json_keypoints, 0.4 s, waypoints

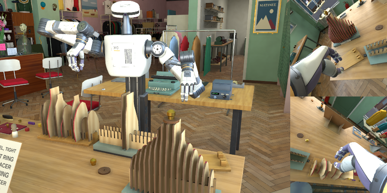R 469 -130 431, -11 6 -99, 93 -36 -12, 11, tips 15 34 124, 24 60 125, 7 60 125, -10 40 67, -22 39 60. L 440 440 293, 0 0 -100, -98 -17 0, 23, tips 15 -28 124, 23 -66 126, 6 -66 125, -10 -40 66, -21 -39 59. Base. Camera 1703 600 637, -93 -27 -26, -28 96 -1
{"right": {"points": [482.3, -137.1, 550.3, 454.9, -124.9, 433.1, 483.6, -135.9, 429.3], "thumb": [15.5, 34.1, 124.2], "index": [23.9, 60.1, 125.2], "middle": [6.5, 60.0, 125.3], "ring": [-9.8, 40.2, 66.5], "little": [-21.7, 39.2, 59.9]}, "left": {"points": [440.3, 439.9, 412.8, 419.2, 435.9, 292.8, 461.2, 443.3, 292.8], "thumb": [14.8, -28.0, 124.5], "index": [23.4, -65.6, 125.7], "middle": [6.1, -65.7, 125.1], "ring": [-10.0, -40.2, 65.9], "little": [-21.3, -39.3, 59.1]}, "base": [0.0, 0.0, 0.000]}

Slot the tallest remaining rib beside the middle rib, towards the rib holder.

{"right": {"points": [464.6, -222.0, 539.0, 449.1, -203.0, 420.6, 469.0, -226.9, 418.2], "thumb": [15.4, 34.3, 124.2], "index": [23.9, 60.1, 125.1], "middle": [6.3, 59.6, 125.2], "ring": [-9.8, 40.2, 66.6], "little": [-21.3, 39.5, 59.2]}, "left": {"points": [440.2, 439.8, 412.6, 419.0, 435.9, 292.7, 461.2, 443.4, 292.6], "thumb": [14.8, -27.0, 124.6], "index": [22.7, -65.7, 125.7], "middle": [6.1, -65.8, 125.0], "ring": [-10.5, -39.8, 66.7], "little": [-21.1, -39.3, 59.0]}}
